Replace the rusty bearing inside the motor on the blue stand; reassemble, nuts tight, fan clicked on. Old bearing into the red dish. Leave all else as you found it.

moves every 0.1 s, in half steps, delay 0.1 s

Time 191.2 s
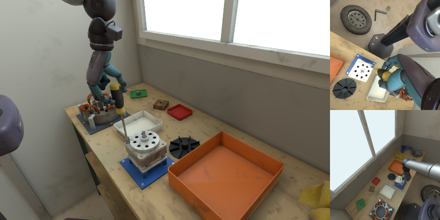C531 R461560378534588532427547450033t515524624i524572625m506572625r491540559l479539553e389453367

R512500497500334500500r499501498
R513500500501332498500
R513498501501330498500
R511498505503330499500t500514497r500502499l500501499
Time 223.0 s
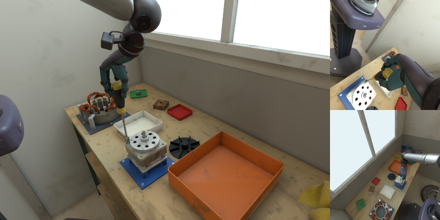C531 R462559378500600500412500547026t514526625i524567626m506567625r490543556l478542551e415463349

hold
Rt501509498i499496499m500495498
Rt500499500i500499500m500499500
Rt500498500i500502500m500502500
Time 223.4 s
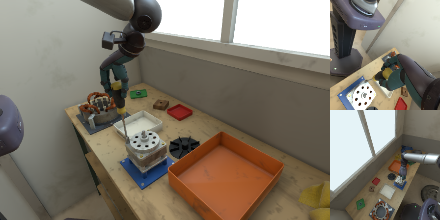C531 R462559378500600500411500546027t514526625i524567626m506567625r490543556l478542551e415463349

Rt500496500i500504500m500504500
Rt500495500i500507500m500507500r500499502l500499501
Rt501496500r500497503l501498505
Rt501499500i500502500m500502500r500498506l500499504
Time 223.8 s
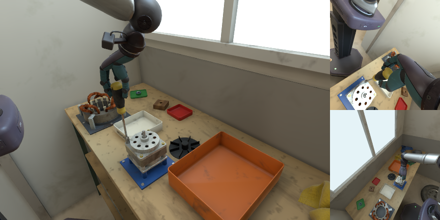C531 R462559378500600500411500546035t514521625i524571626m506571626r490542556l478541551e415463349

Rr500499504l501498504
Rr500500503l500499504
Rr500500502l501499504
Rr500500502l500501503
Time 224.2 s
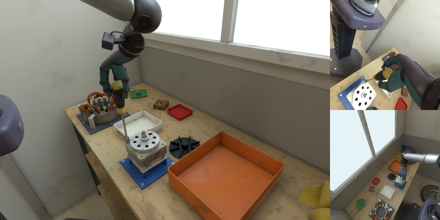C531 R462559378500600500411500546038t515520625i524573626m506573626r490540562l479539556e415463349

Rr500500502l500500502
Rr500500502l500500501
Rr500500502
Rr500500502
Rt500506500i500493500m500494500
hold
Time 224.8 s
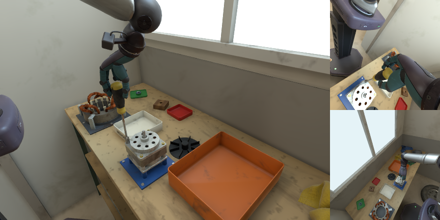C531 R462559378500600500411500546038t515520625i524573626m506573626r490540566l478539560e415463349

Rt500506500i499493500m500494500
Rt500501500i499498500m500494500
Rt500504499i499497499m500498499
Rt500507498i500496499r500501498l501501498
Rr500500497
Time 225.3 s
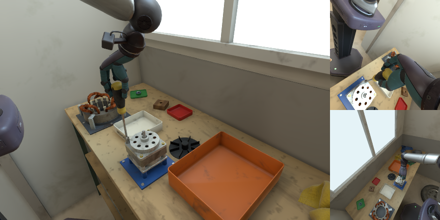C531 R462559378500600500411500546029t515523625i524567626m506567626r490540566l478539560e415463349

Rm500498499l501500497
Rt501505499r500500497l500500498
hold
hold
hold
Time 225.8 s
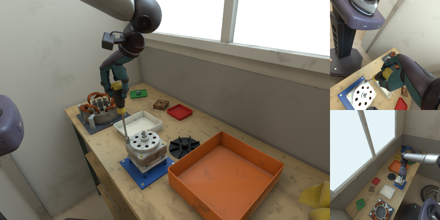C531 R462559378500600500411500546028t515524624i524567626m506568625r490540562l479540556e415463349

Rr500501499l500501499
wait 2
R498496499
R498494499
R498492499
R496490498
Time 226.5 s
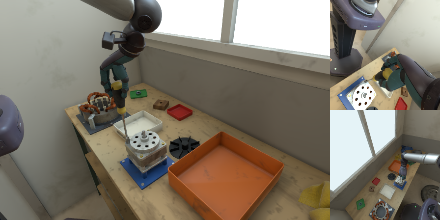C531 R462559378500600500411500546028t515524624i524567626m506568625r490541561l478541555e415463349

R496486498
R498484499
R498484499
R498486499
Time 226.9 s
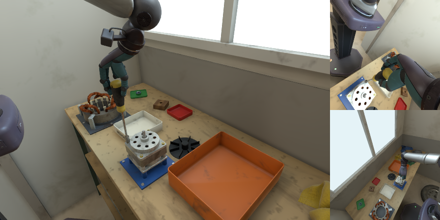C531 R462557378500600500411499546028t515524624i524567626m506568625r490541561l478541555e414463349

R498490499
hold
hold
hold
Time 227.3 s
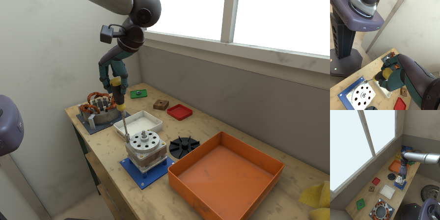C531 R462556378500600500411500546028t515524624i524567626m506568625r490541561l478541555e414463349

R498486499500526500500t501507499i499496499m500497499
R499476497500556500500t502513497i499493498m500494498r500500499l500500499
R500464496498594499500t502519495i498490497m499492497r500501498l500500498
R501462492499624497500m499492497r500500497
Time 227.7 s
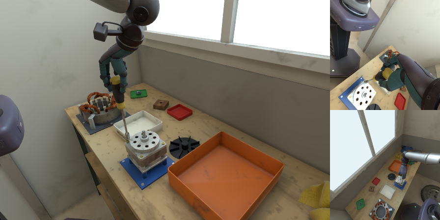C531 R462554378500600500419500559027t515525624i524566626m507567625r490541561l478541555e412462349

R507470485501644498500r500501497l500501498
R511480481501656498500l500501498
R515490476502660501500r499501498
R519494473500662500500
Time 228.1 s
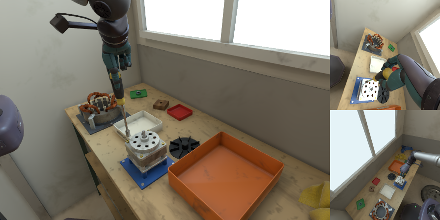C531 R463550376500600499479501598026t515526624i524566626m506567625r490542557l478542552e399455348

R520498472500662500500
R517498473501658498500
R513498475501640498500
R512496479502618496500
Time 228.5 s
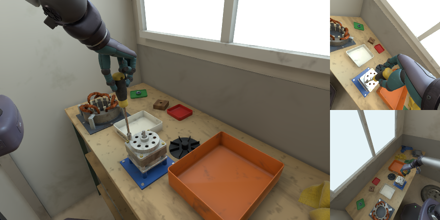C531 R466550372499600499558501581026t515526624i524566626m506567625r490542557l478542552e382450351

R510498483499598497500
R511498485499586497500
R509498489499576497500
R509496491501570498500
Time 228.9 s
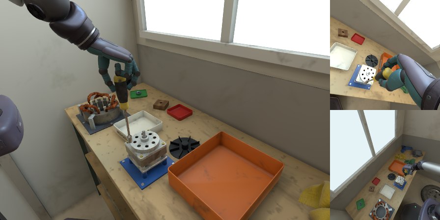C531 R468550370499600499591501541026t515526624i524566626m506567625r490542557l478542552e372449353

R509496491501564498500
R509496491501562498500
R509498491501562498500
R509498489500566500500
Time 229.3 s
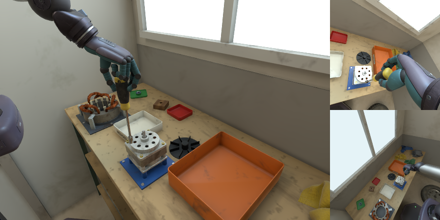C531 R469550368499600500600501508026t515526624i524566626m506567625r490542557l478542552e369449353

R510498487500572500500
R511496485499578497500
R514496484499584497500
R515496481499602497500
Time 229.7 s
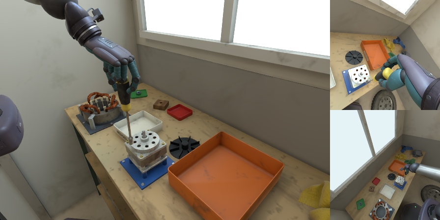C531 R470550367498600501596502472026t515526624i524566626m506567625r490542557l478542552e371449353

R517496477498624499500
R521496474498644499500
R521498474498656499500
R518500475498658499500e629538545
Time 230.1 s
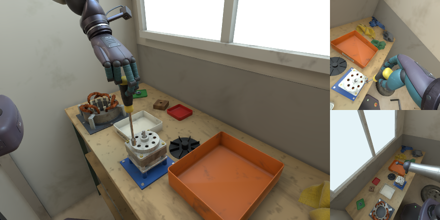C531 R473549364499600501561502421026t515526624i524566626m506567625r490542557l478542552e381450357

R514504478498652499500t501518495r500501499l500500499
R510508483497632501500
R506514487499608502500
R501516494499580502500
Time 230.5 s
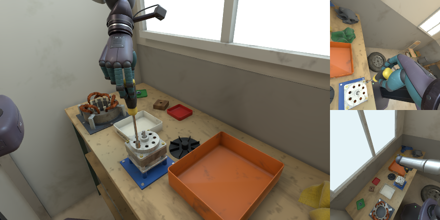C531 R476550361500600501490501401026t514526624i524566626m506567625r490543556l478542551e399456363

R497516497500562500500
R496516498500548500500
R498516499500544500500
R499516497500540500500
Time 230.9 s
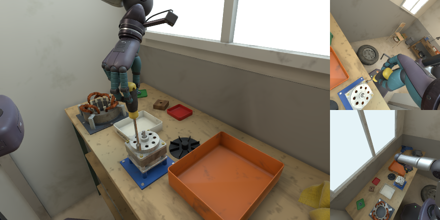C531 R476553360500600500457500410026t514526624i524566626m506567625r490543556l478542551e408461366

R499516497500540500500
R499512497500530500500
R499510497
R498506499
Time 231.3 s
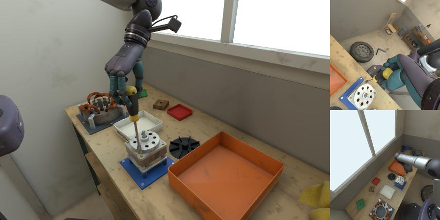C531 R476555360500600500440500420026t514526624i524566626m506567625r490543556l478542551e413463368

hold
hold
hold
R498500499501500498500
R498500499499500497500
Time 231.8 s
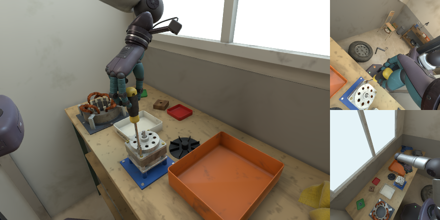C531 R476556360500600500439500421026t514526624i524566626m506567625r490543556l478542551e414464368

R498500499
R498500499497500497500
hold
R498500499
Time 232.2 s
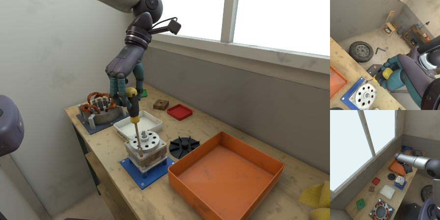C531 R476556360502600499439500421026t514526624i524566626m506567625r490543556l478542551e414464368

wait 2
R498500499
R498502499
R498504499
hold
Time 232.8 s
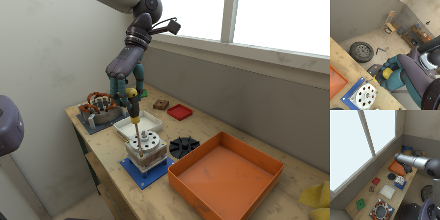C531 R476557360502600499439500421026t514526624i524566626m506567625r490543556l478542551e413464368

R496504498
hold
R496502498
R499502497
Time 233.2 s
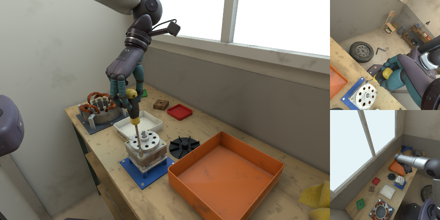C531 R476557360502600499439500421026t514526624i524566626m506567625r490543556l478542551e414464368

R499504497
R499504497
R498506499
R498508499
R498498499
hold
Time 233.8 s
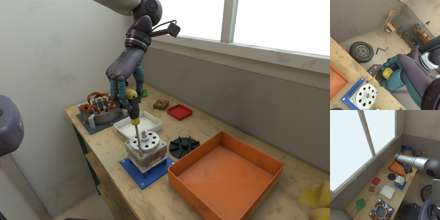C531 R476558360502600499439500421026t514526624i523566625m506567625r490543556l478542551e414464368

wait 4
R498498499500498500500t502523493i499488496m500490497l501500500
R498500499500494500500t502524493i499487496
R498500499500486500500m500489496
R498500499500476500500
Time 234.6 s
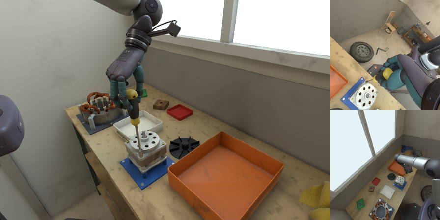C531 R476558360502600499439500420025t514526624i524565625m506567625r490543556l478542551e414464368

R498498499500466500500
R498498499500458500500
R499500497500452500500
R499500497501450498500t504524492
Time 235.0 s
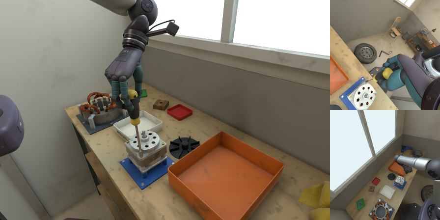C531 R476558360502600499452500412025t514526624i525565625m506567625r490543556l478542551e411463368

R499500497500448500500
R498500499500448500500
R500500500500446500500
R500498500501446498500
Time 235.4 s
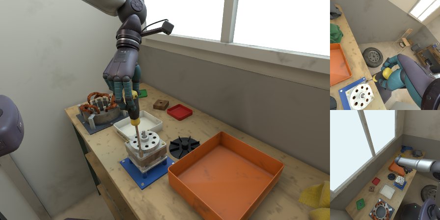C531 R476558360502600500476500403025t514526624i525565625m506567625r490543556l478542551e407460367

R500498500501446498500
R498498499500446500500
R498498499500446500500
R498500499500446500500
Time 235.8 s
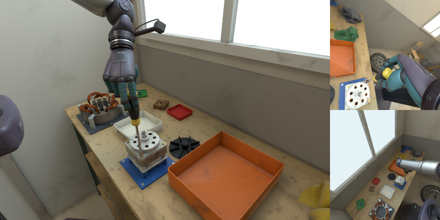C531 R476558360502600501504501400025t515526624i525566625m506567625r490543556l478542551e401457365

R498500499500448500500
R498500499500448500500
R498500499500452500500
R498500499501462498500
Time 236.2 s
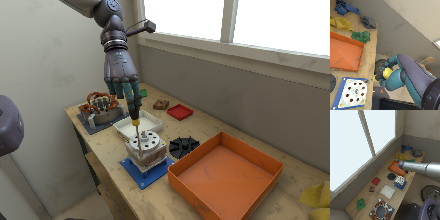C531 R476558360502600501532501405025t515526624i525566625m506567625r490543556l478542551e396455363

hold
R498500499501492498500
R498500499500504500500
R499500497500510500500
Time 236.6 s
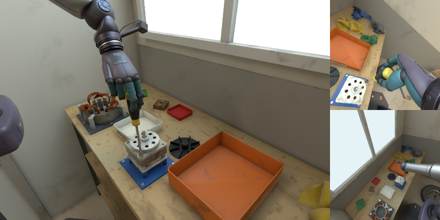C531 R476558360502600501546500411025t515526624i525566625m506567625r490543556l478542551e392453362

R499500497500510500500
hold
hold
hold
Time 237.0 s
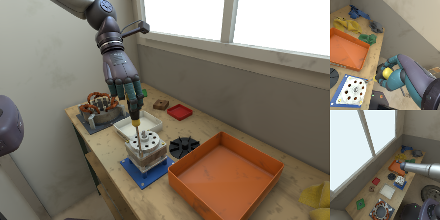C531 R476559360502600501543500410025t515526624i525566625m506567625r490543556l478542551e393454362

hold
R498498499500498500500t504527491i497485495m499487495
R498498499500484500500t504528490
R498498499500466500500
R499498497500438500500
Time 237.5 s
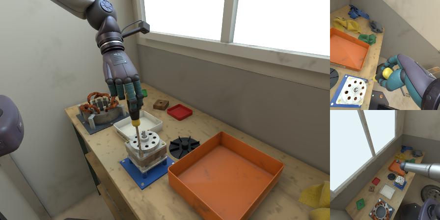C531 R476559360502600501543500409025t515526624i524566625m506567625r490543556l478542551e393454362

R497498497500416500500
R498498499500402500500
R496498498502398501500
R497498501502398501500
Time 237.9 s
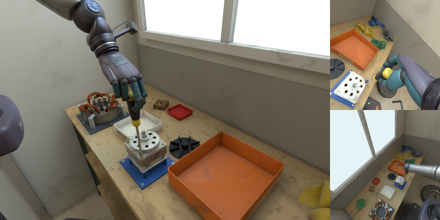C531 R476559360501600502573501431025t515526624i524566625m505566625r490543556l478542551e387452358

R498498499501408498500
R499498497501420498500
R499498497499432497500
R501498498501438498500
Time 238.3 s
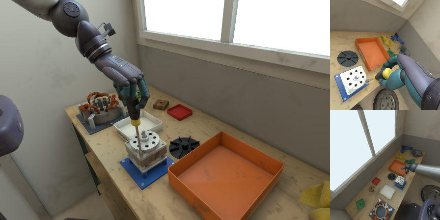C531 R476559361499600503597502474025t515526624i524566625m505566625r490543556l478542551e382451354

R501498498501440498500
R501498498501440498500
R501498498500436500500
R501498498500432500500e516512422
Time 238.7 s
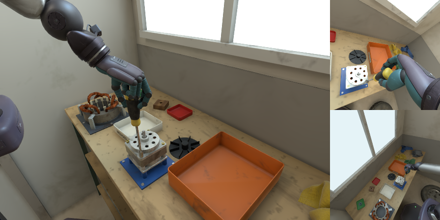C531 R476559361499600503600501502025t515526624i524566625m505566625r490543556l478542551e382451347

R501498498501428498500
R500496500501424498500
R500496500501404498500t502528490
R500496500501378498500
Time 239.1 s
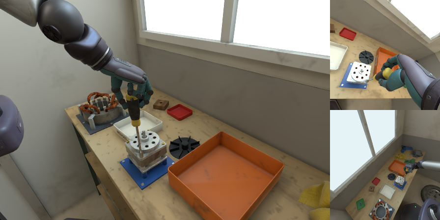C531 R476559361498600501592501540025t515526624i524566625m505566625r490543556l478542551e385453335

R500496500503356499500
R499496497503346499500
R497496497503342499500
R497498497500340500500
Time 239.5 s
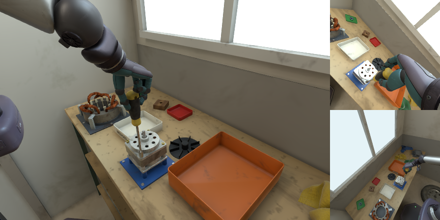C531 R476559361497600500547501588025t515526624i524566625m505566625r490543556l478542551e394463315

R497500497500338500500
R497502497500340500500
R496502498499356502500
R498500499499380502500
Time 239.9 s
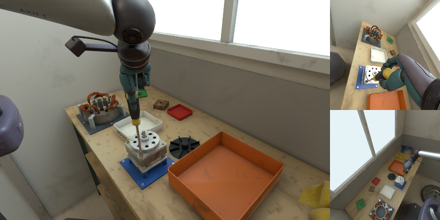C531 R476558361499600499467500594025t515526624i524566625m505566625r490543556l478542551e412478306

R497500501497420501500
R497500501497454501500
hold
hold
